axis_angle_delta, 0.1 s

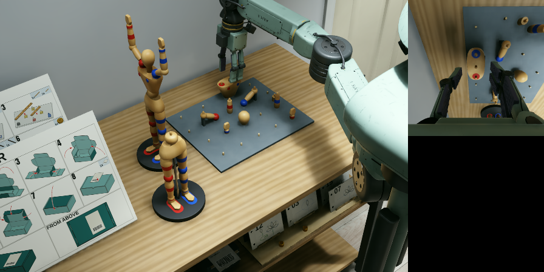R 906 -117 102, 0 10 -99, -100 0 0, 59. Base. Camera -206 700 1058, 63 -40 -66, -57 -82 -5

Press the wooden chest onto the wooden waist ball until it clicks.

position: 0.0 0.1 0.1; rotation: 0.62 0.56 0.55 0.1
